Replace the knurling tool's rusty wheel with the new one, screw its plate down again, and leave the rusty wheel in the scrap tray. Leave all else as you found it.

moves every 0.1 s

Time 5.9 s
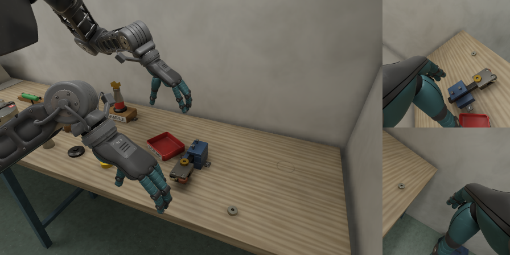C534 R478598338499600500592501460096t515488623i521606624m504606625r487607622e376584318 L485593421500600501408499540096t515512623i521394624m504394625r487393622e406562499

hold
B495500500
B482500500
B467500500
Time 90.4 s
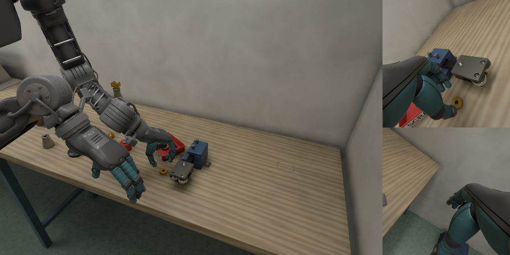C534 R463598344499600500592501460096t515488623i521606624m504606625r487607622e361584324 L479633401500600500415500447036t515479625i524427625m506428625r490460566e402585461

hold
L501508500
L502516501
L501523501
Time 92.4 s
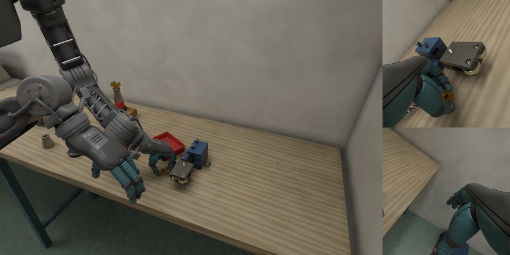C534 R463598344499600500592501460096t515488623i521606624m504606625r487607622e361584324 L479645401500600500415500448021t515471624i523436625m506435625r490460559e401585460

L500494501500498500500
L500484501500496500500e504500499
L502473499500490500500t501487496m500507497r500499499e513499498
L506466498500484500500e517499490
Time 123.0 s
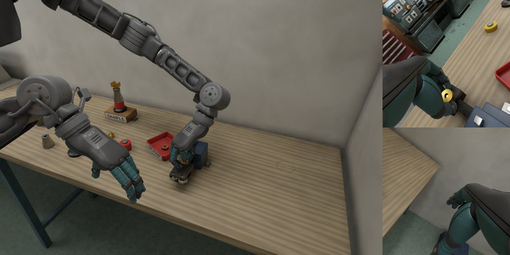C534 R463598344499600500592501460096t515488623i521606624m504606625r487607622e361584324 L497629396500600501573499568027t518474624i524433625m506430625r490457556e457553467

L499498500499440500500
L499498500498447500500
L499498498498452500500
L499499499499456500500i500501500
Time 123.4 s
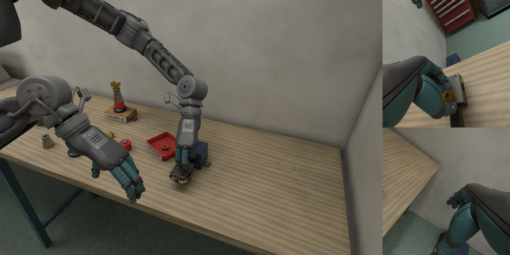C534 R463598344499600500592501460096t515488623i521606624m504606625r487607622e361584324 L497629396500600501505499600027t518474624i523432625m506430625r490457556e449552486

L499500499499460501500e484502518
L499500499499462501500
L498500498499462500500
L499499498500461500500
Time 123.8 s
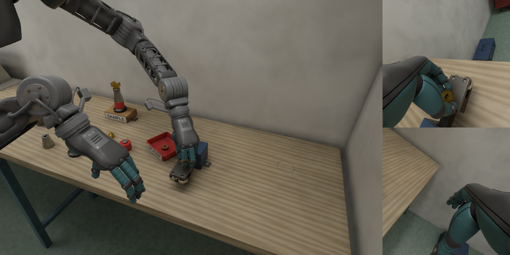C534 R463598344499600500592501460096t515488623i521606624m504606625r487607622e361584324 L497629396500600500452500588027t518474624i523433625m506430625r490457556e442554491

L500500498500460500500t498501501i500498501r500502504
L501500499500455500500t498502501r500501505
L501501499500446500500i501498500r500501505
L501501499500439500500t499501500r500501506
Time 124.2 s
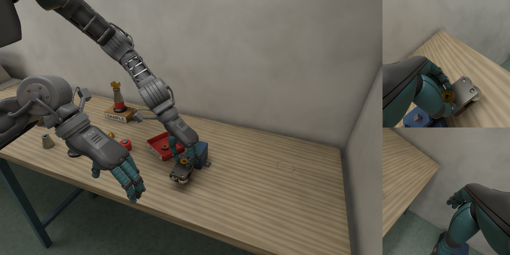C534 R463598345499600500592501460096t515488623i521606624m504606625r487607622e361584324 L497629395499600500409499542030t516476625i523431625m506430625r490458561e432567485

L501500498500436500500t499501500i500499500m501499500
L502500500501436500500r500501504
L502500500501436500500
L502500499501436500500t500494500i500505500m500505500e500511426
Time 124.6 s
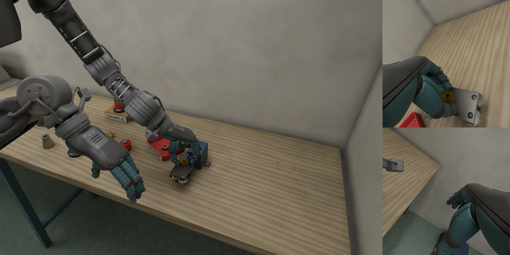C534 R463598344499600500592501460096t515488623i521606624m504606625r487607622e361584324 L497628395500600499410499456031t515476625i523430625m507429625r490460566e422580461

L501500499501436501500
L501499499501447501500i500505500m500505500
L499500499501471501500t500497499i500500499m500500499
Lt501492497i500502499m500503498r500500498
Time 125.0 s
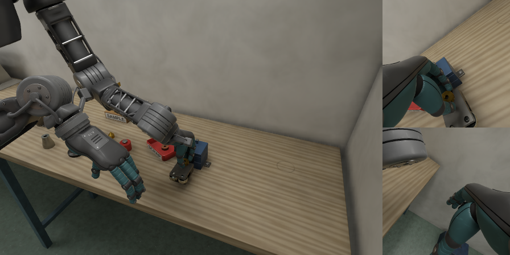C534 R463598344500600500592501460096t515488623i521606624m504606625r487607622e361584324 L498628395500600499459499409023t515472625i523435625m507433626r490460566e424580438

L499500500501499501500t501487496i499505499m499507497r500500497
Lt500489497i499504499m499505498r500500497
Lt499489497i499504499m500506498r500500497
L500500500500507500500t500488497i500505499m500507498r500500497
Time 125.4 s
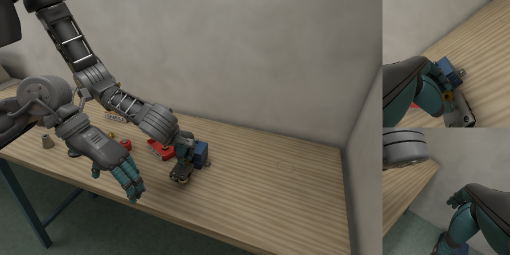C534 R463598344499600500592501460096t515488623i521606624m504606625r487607622e361584324 L497628395500600500460500408021t516470624i523436625m506434625r490460563e424580437

L500500501500520500500r500500497
L500500501500531500500t500487496i499506498m500508497r500500497e496504536
L499500501500536500500t500485495i499506498m500509497r500499497
L499500500500533500500t500482495i499507498m500509497
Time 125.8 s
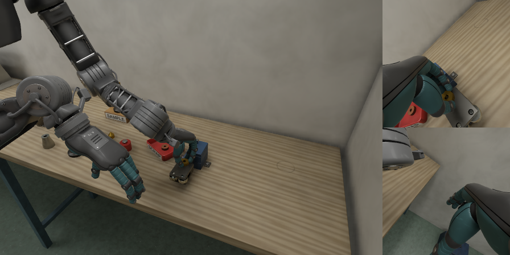C534 R463598344499600500592501460096t515488623i521606624m504606625r487607622e361584324 L497628395500600500430500428020t516471624i523437624m506434625r490460559e423581449

L499500500500524500500t500480494i499508498m500510497r500499498
L499500501500516500500t499479493m499511496r500499498
L500500501500513500500
L500500501500512500500t499482494m500510496r500499499
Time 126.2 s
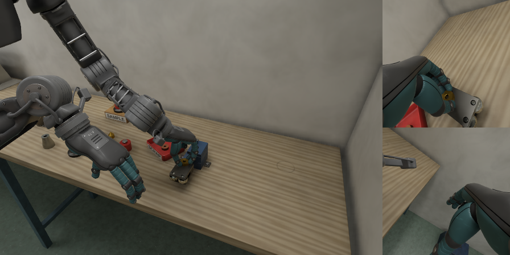C534 R463598344500600500592501460096t515488623i521606624m504606625r487607622e361584324 L497628395500600500413500450019t516470624i524437625m506434625r490458556e423581458

L500500501500512500500t499480493m500511496r500499499
L500500501500517500500
L500500501500526500500r500499500e504491531
L500500501500533500500
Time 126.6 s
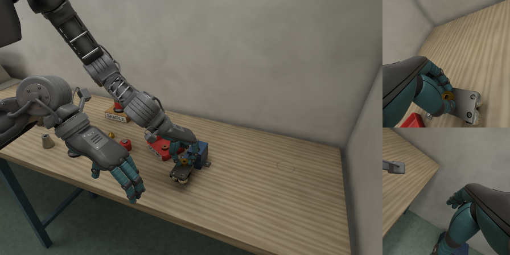C534 R463598344499600500592501460096t515488623i521606624m504606625r487607622e361584324 L497629395500600500404500473019t516470624i524437625m506434625r490457555e423579465

L500500502500536500500
L500500502500532500500
L500500501500523500500
L500500501500516500500
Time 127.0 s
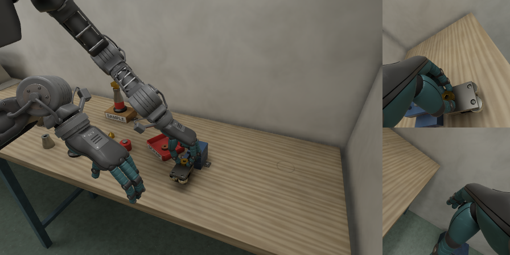C534 R463598344499600500592501460096t515488623i521606624m504606625r487607622e361584324 L497629395500600501401500515019t516470624i524437625m506434625r490457556e426573478

L500500501499513500500
L501500501499512500500
L501500501500512500500e508489512
L501500501500517500500t498480494i498508497
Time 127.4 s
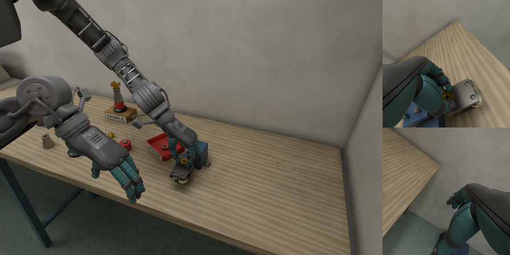C534 R463598344499600500592501460096t515488623i521606624m504606625r487607622e361584324 L497629395500600500405500533019t516470624i524437625m506434625r490457556e429570482

L501500501500526500500
L501500502500533500500
L501500502500536500500
L501500502500536500500t499481494i499507498m500510496
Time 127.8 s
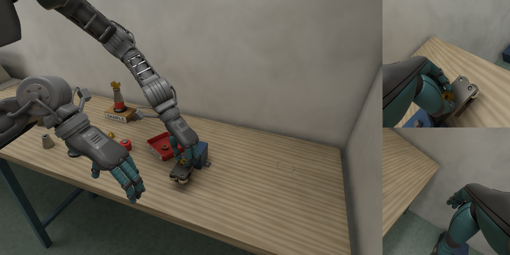C534 R463598344499600500592501460096t515488623i521606624m504606625r487607622e361584324 L497629395500600500427500568019t515470624i523438624m506434625r490457556e436561490

L501501502500536500500
L502501502500536500500t499483494
L502500502500537500500m500509496
L502500502500537500500i499507498
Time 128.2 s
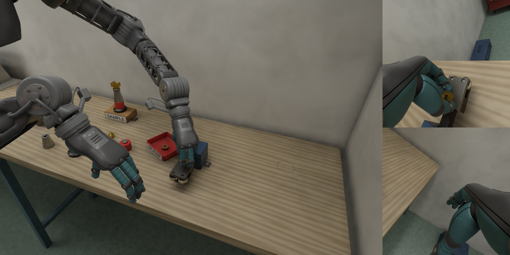C534 R463598344500600500592501460096t515488623i521606624m504606625r487607622e361584324 L496629396500600501469500595019t515470624i523437625m506434625r490457556e445552491

L503500501500537500500t499481494i499508497m500510496
L503500500500537500500m500511496
L503500500500537500500t499480493i499509497
L503500500500537500500
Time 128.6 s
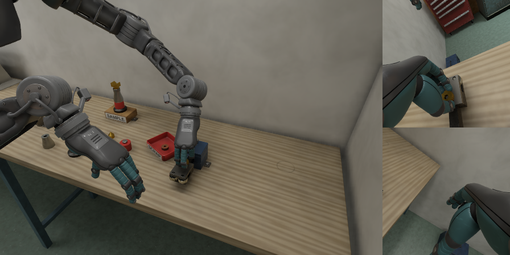C534 R463598345499600500592501460096t515488623i521606624m504606625r487607622e361584324 L497629396500600500520500598019t515470624i524437624m506434625r490457556e450551483

L503500499500537500500
L502500499500537500500
L502500499500537500500
L500500500500533500500t496481493i498511496
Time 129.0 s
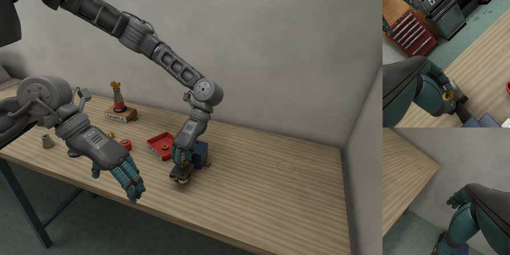C534 R463598344500600500592501460096t515488623i521606624m504606625r487607622e361584324 L497629396500600500565500576019t517470624i524436625m505436624r490457556e456552471

L500500500501524500500
L500500501500497500500
hold
Lt495480493m501507497
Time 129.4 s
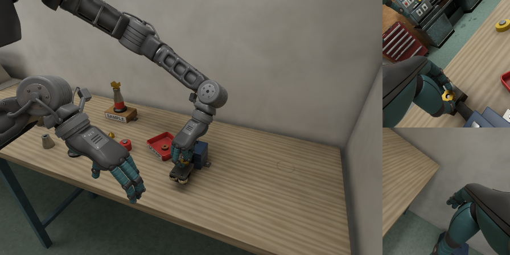C534 R463598345499600500592501460096t515488623i521606624m504606625r487607622e361584324 L497629396500600499571500570019t515470624i524436625m505435625r490457556e457552469

hold
L500500500
Lt498484495i499509497m500507497
Lt499494498i499504499m500503499
Lt500501500i500499500m500499500
Lt500503500i500497500m500497500
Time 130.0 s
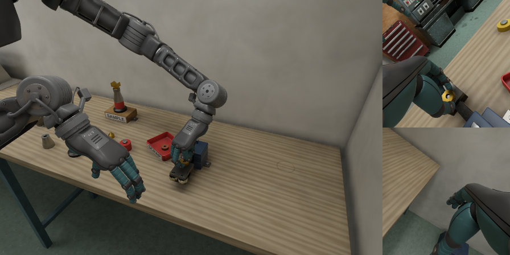C534 R463598344499600500592501460096t515488623i521606624m504606625r487607622e361584324 L497629396500600499571500570022t515472624i524434625m506434625r490457556e457552468

Lt499504500i500495500m500495500
Lt499510500i500491500m500491500r500502504
Lt500508500i500494500r500501505
Lm500496500r500501505
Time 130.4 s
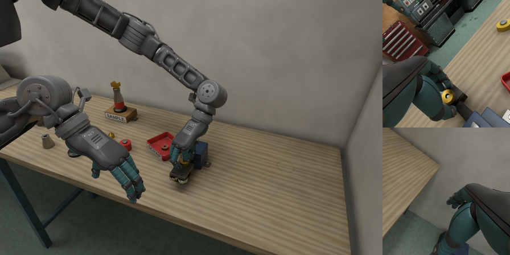C534 R463598344499600500592501460096t515488623i521606624m504606625r487607622e361584324 L497629396500600499571500570039t515480624i524426625m506425625r490458560e457552468

L500499500t501505500i500496500m500496500r500501505
L500491500t500515501i500485501m500486501r500501505
L500482500r500501504
L503472503t500510500
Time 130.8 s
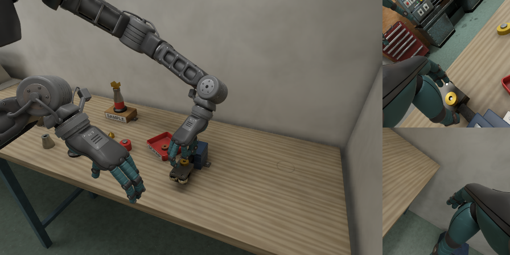C534 R463598344499600500592501460096t515488623i521606624m504606625r487607622e361584324 L497624396500600499572500570066t515494625i524412626m506412626r490459565e457551470

L507468507
L511467511
L512470512501500501500
L511475511
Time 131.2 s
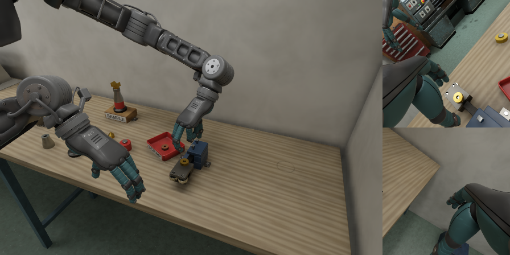C534 R463598344500600500592501460096t515488623i521606624m504606625r487607622e361584324 L502611400500600500571500570069t515495624i524411626m506411626r490459566e459547474

L509482509
L505490506
hold
hold
hold
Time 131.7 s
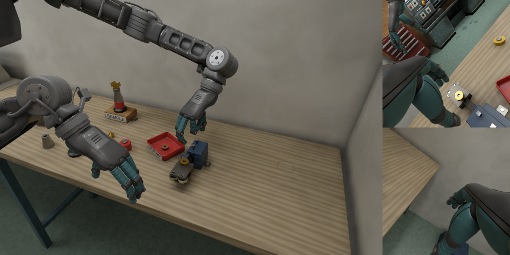C534 R463598344499600500592501460096t515488623i521606624m504606625r487607622e361584324 L504607402500600500571500570069t515495624i524411626m506411626r490459566e460545475

hold
hold
hold
L500501500
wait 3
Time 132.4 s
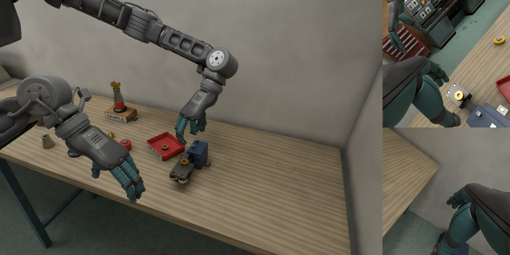C534 R463598344499600500592501460096t515488623i521606624m504606625r487607622e361584324 L504608402500600500571500570069t515495624i524411626m506411626r490459566e460545475

hold
hold
hold
hold
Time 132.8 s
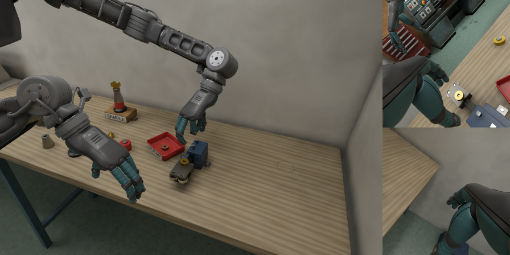C534 R463598344499600500592501460096t515488623i521606624m504606625r487607622e361584324 L504608402500600500571500570069t515495624i524411626m506411626r490459566e460545475

hold
hold
hold
hold
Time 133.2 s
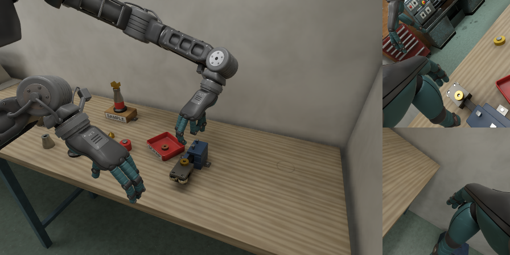C534 R463598344499600500592501460096t515488623i521606624m504606625r487607622e361584324 L504608402500600500571500570069t515495624i524411626m506411626r490459566e460545475

done
